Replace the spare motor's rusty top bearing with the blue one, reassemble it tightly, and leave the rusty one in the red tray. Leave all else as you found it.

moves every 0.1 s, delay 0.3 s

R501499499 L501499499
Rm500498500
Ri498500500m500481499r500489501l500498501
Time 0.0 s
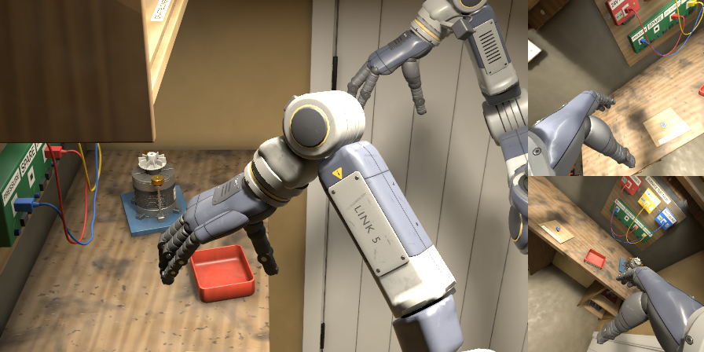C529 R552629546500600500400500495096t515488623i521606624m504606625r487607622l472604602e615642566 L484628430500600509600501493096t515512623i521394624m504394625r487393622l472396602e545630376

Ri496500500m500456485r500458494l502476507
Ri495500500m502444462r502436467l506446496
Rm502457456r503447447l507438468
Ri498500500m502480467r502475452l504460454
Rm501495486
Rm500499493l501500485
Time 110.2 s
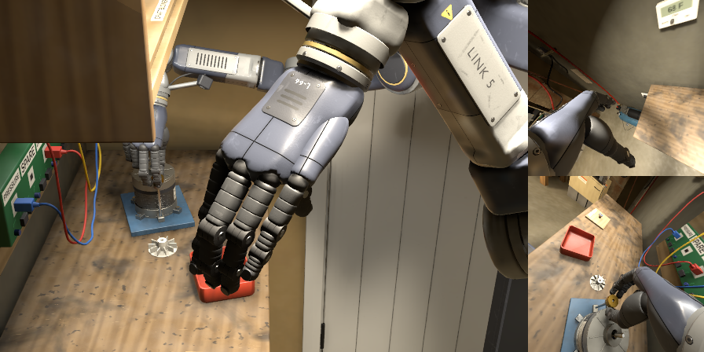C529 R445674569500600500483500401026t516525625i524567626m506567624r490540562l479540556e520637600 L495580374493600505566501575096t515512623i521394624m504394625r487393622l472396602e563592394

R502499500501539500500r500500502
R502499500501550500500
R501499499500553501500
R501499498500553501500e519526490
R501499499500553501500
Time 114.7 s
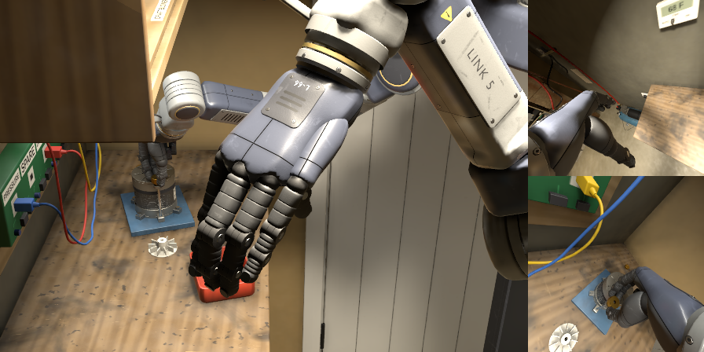C529 R444674569499600500447500585019t515527625i524559626m506562626r490541566l478539559e521654586 L495581374493600506566501575096t515512623i521394624m504394625r487393622l472396602e563592394

R502499500500444500500t500519495r500500497l501501497e531497522
R501499500500445500500t500517495i498490497r500500497
R501499501499446500500t500516495m500492497l501500498
R501500501499446500500r500500497l500500498
R500500501499447500500
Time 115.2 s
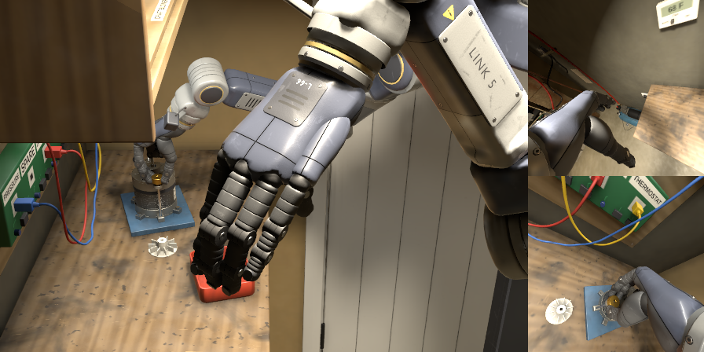C529 R445674568501600500401501513015t516530624i525560626m506562625r490540563l479540557e536653598 L495580374493600506566501575096t515512623i521394624m504394625r487393622l472396602e563592394

R500499501499447500500r500501497l500500498
R500499501499445500500e469476501
R500499501499448501500t500510497i499494498m500496498r500500499l500500499
R500499501499459501500t500502500i500499500m500499500r500499501l500500501
R500499501499472500500t500499500i500501500m500501500
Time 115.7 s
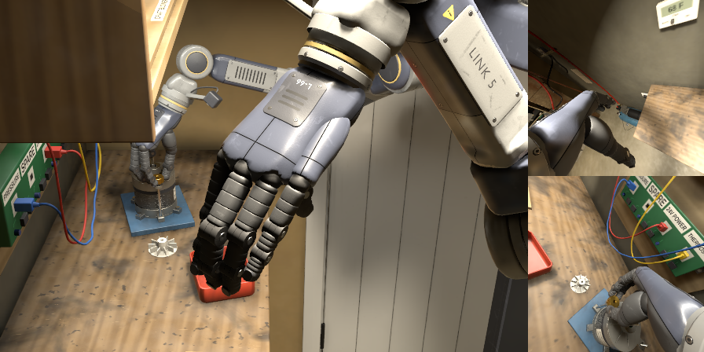C529 R445674568501600501427501431016t516530624i524560626m507561625r490541560l479540554e533646602 L495580374493600506566501575096t515512623i521394624m504394625r487393622l472396602e563592394

R500499500500486500500t499497500i500502500m500503500
Rt499497500i499503500m500504500
Rt499495499i499507499m500506500r500500501l500500501
Rt499496500i499508499r500500502l500500502
Rt499499500i500505499l500500503
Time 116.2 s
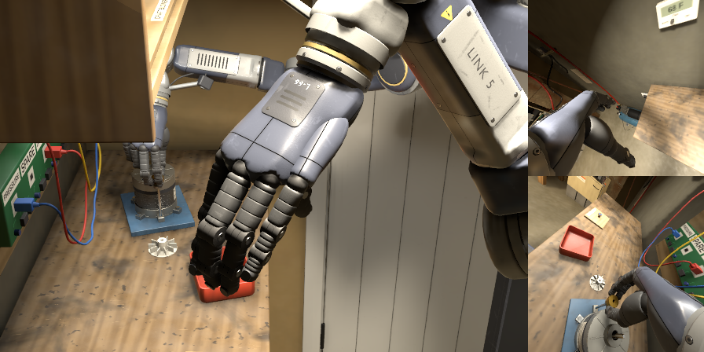C529 R445674569500600500483500401021t517527625i525562626m507563625r490540560l478540554e520637600 L495581374493600506566501575096t515512623i521394624m504394625r487393622l472396602e563592394

R502499500500505500500r500500502
R502499500500516500500i500499500r500500502e513505506
R502499500500530500500r500500502l501500502
R502499500500543500500r500500502
R502499499500551500500r500500502
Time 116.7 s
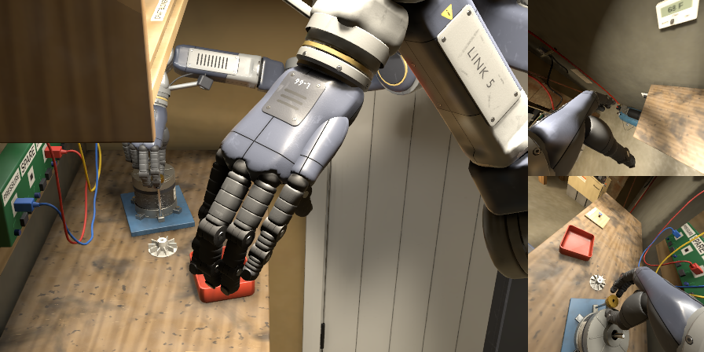C529 R445674569500600500481500402030t516524624i524570625m507569625r490540562l478540557e521638600 L495580374493600505566501575096t515512623i521394624m504394625r487393622l472396602e563592394

R501499498500554501500r500500502e526527494
R501499499500553501500l500499501
R500498499500553501500
R500499500500554500500
R501499500500554500500
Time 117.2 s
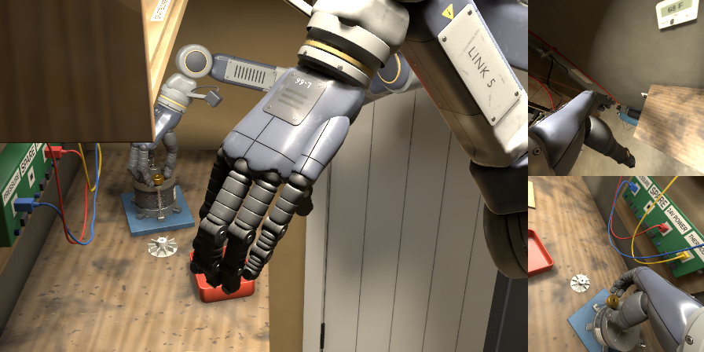C529 R445674569501600501417501445029t515525624i524569625m507569625r490540565l479540559e536649602 L495580375493600505566501575096t515512623i521394624m504394625r487393622l472396602e563592394

R501499500500555500500t500505500i500496500m500496500
R501499500501556500500e464499477
R501500500501553500500t500505500i500496500m500496500
R501499500501542500500t499500500i500495500m500496500
R502500500501526499500m500496500
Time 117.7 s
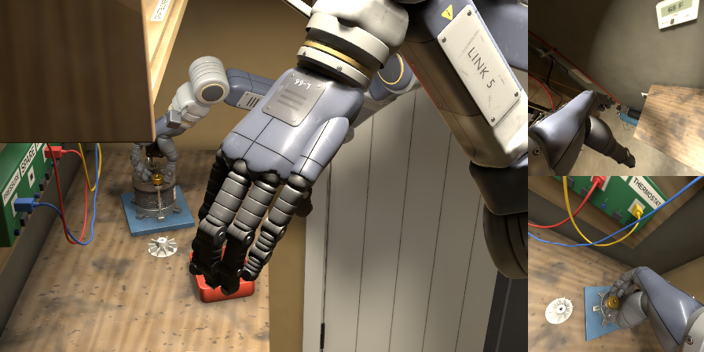C529 R445674569500600499413500550025t515527624i524567625m507567625r490540566l478539560e528656591 L495580374493600505566501575096t515512623i521394624m504394625r487393622l472396602e563592394

R502500501500501499500i500495500m500496500e496496501
R502500501500478499500i500495500m500501500
R502499501500459499500i500495500
R502500499500449499500t501506498i499499499m500498499e533503522
R502500499500445500500t501513497i499495498m499494498r500501498l501501498
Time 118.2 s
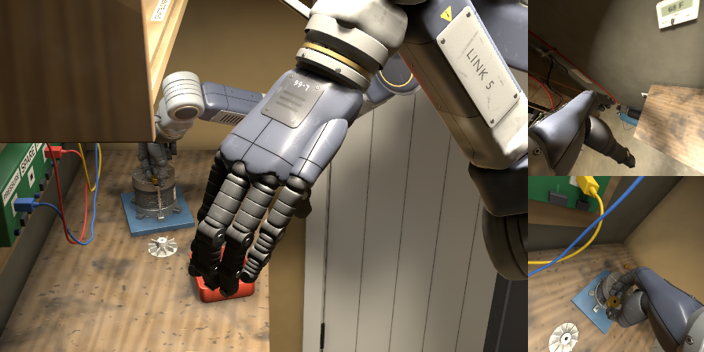C529 R445674569499600500442500581019t515527625i524561625m507562625r490540566l478539560e523655587 L495581374493600506566501575096t515512623i521394624m504394625r487393622l472396602e563592394

R502500500500444500500t502518495i498492497m499491497r500500497
R501499500499445500500t501517495i498490496l501500497e515489519
R501499500499446500500m500492497r500500497l501500497
R501499500499447500500t500516495r500500497
R501499501499447500500r500500497l500500498
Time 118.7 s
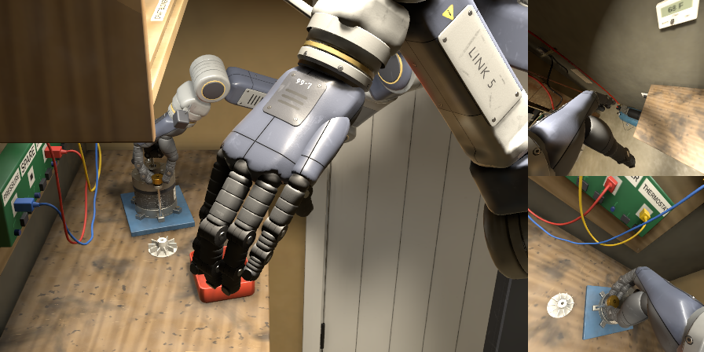C529 R445674569501600501400501509016t516530624i524561626m506562625r490540564l479539558e536655596 L495580374493600506566501575096t515512623i521394624m504394625r487393622l472396602e563592394

R501499501499446500500r500500497l500500498
R501499500499446500500t500512497i499493498m500495498
R501499500499455500500t500504499i500497499m500498499r500500501l501500500e466475495
R500498500499470500500t500499500i500501500m500501500l500500501
R501498500500494500500t500498500i500502500m500502500
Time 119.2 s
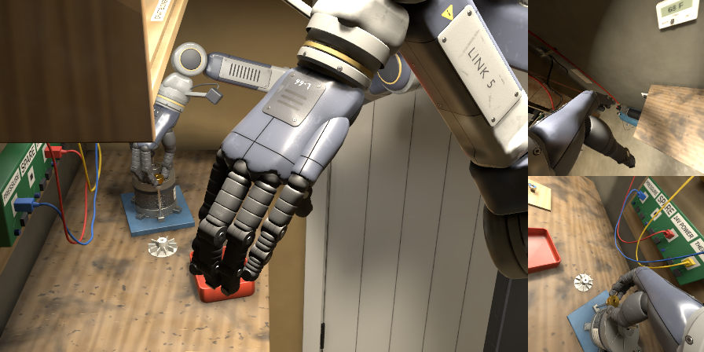C529 R445674569501600501446501416016t516530624i524561625m506561625r490540560l479539554e527643601 L495580374493600506566501575096t515512623i521394624m504394625r487393622l472396602e563592394

R501499500500517500500t499497500i499503500m500503500l500500501
R502500500500537500500t499496500i500504500m500504500
R502499500500550500500i500503500e534521505
R502499499500555501500t500499500i500503500m500503500
R501499499500555501500i500503500m500502500r500500502l500500502e520528488
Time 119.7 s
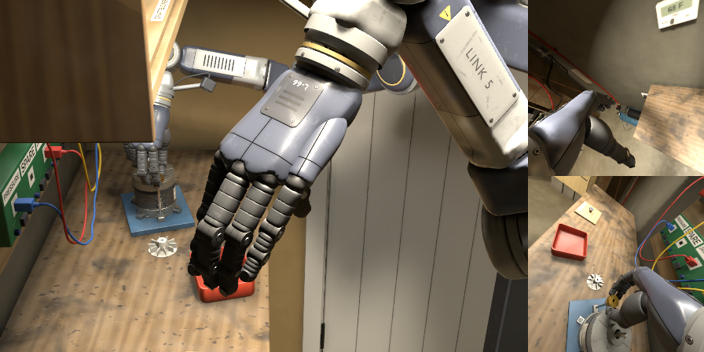C529 R445674569500600500467501406021t516528624i524563625m506563625r491540561l479539555e524641601 L495581374493600506566501575096t515512623i521394624m504394625r487393622l472396602e563592394

R501499498500555500500m500502500r500501503
R500499499500556500500t499500500r500501503l500500503
R500498500500556500500m500501501r500500502
R501499500500556500500t499504500i500496500m500497501r499500503l500500502
R501499500501556500500t500505500i500495500m500496500e467499479
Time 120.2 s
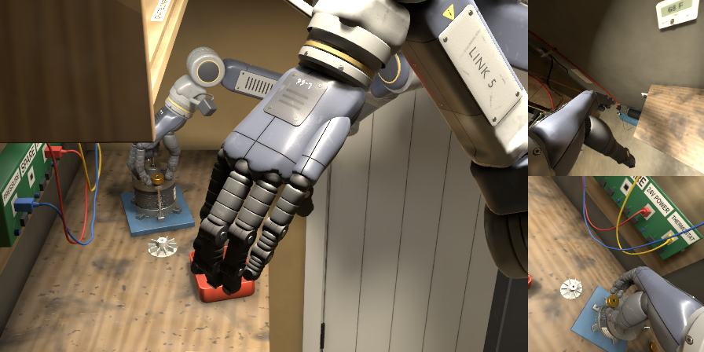C529 R445674569501600500401501486028t516525624i524569625m506568625r491540563l479539557e537655596 L495580374493600506566501575096t515512623i521394624m504394625r487393622l472396602e563592394

R501500500501554500500i500495500m500495500
R501499500501544500500t500499500i500495500m500495500
R502499499501530499500i500495500m500495500e475493485
R502499500501506499500i500495500m500495500
R502500501500482499500i500494500m500499499
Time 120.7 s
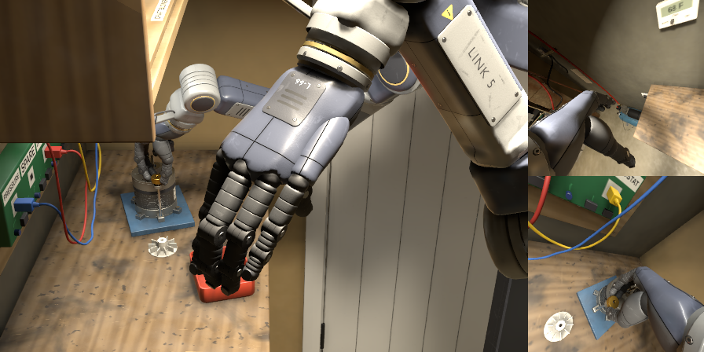C529 R445674569499600499429500571022t515528625i524564625m506565625r490540566l478539560e525657587 L495580374493600505566501575096t515512623i521394624m504394625r487393622l472396602e563592394

R502500500500462499500t501505499i499498499m500497498r500500499
R502500499500450499500t501512497i499496498m500495497r500500497l501500498e532503522
R502500499500446499500t502518495i498493496m500492497
R502500499500444500500i498491496r500500497l501500497e526495521
R501499499499444500500t500516496i498490497m499492497r500500497
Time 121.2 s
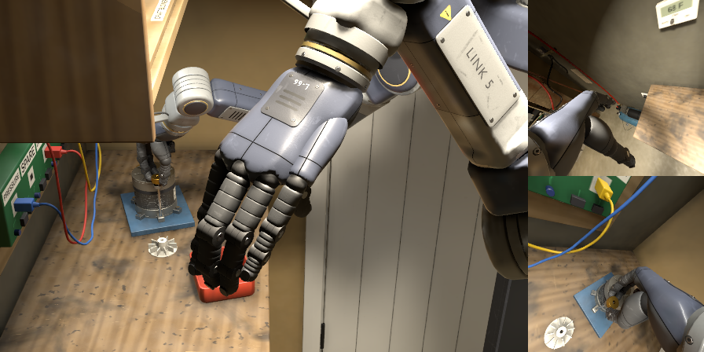C529 R445674569500600500427500568019t515527624i524560626m506561625r490540566l478539560e525657588 L495580374493600506566501575096t515512623i521394624m504394625r487393622l472396602e563592394

R502499500499444500500t500515496l501500498
R502499500499444500500r500500497l500500498
R501500500499444500500l500500498
R501500501499444500500
R501499501499446500500t500511497i499493498m500494498r500500498l500500499
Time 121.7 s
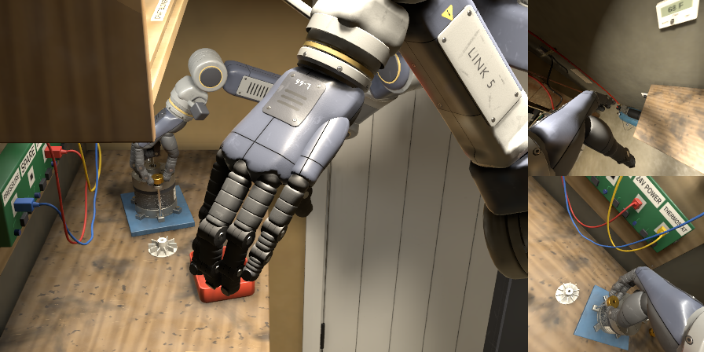C529 R445674569501600501407501462016t515530624i523561626m506561625r490540562l479539556e536651599 L495580374493600506566501575096t515512623i521394624m504394625r487393622l472396602e563592394

R501499500499455500500t500504499i500498499m500498499r500501500e466474496
R501499500499468500500t500499500i500501500m500501500r500500501l500500501
R501499500500483500500t500498500i500502500m500503500
R501499500500494500500t499497500i499503500m500504500
Rt499496500i500504500m500505500
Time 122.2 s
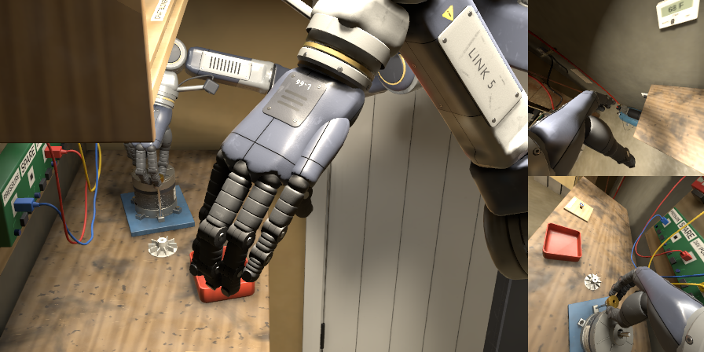C529 R445674568500600500474500403017t516529624i524561626m506560625r490540559l478540554e521639599 L495581374493600506566501575096t515512623i521394624m504394625r487393622l472396602e563592394

Ri500507499m500506500r500500502l501500502
Rt500499500i500505499
R501499500500502500500i500503500r500500502l500500503
R501499500500512500500m501501500r500500502l500500502
R502499500500525500500r500500502
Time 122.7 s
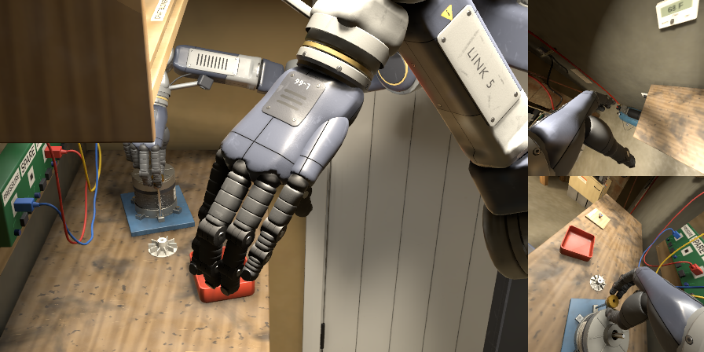C529 R445674569500600500483500401027t515525624i524566626m506566625r490540561l478539555e520639599 L495580374493600506566501575096t515512623i521394624m504394625r487393622l472396602e563592394

R502499500501540500500r500500502l501500501e530520507
R502499500501550500500r500500502l501500501
R502499499500554501500
R501499498499554501500
R501499498499553500500e510514493
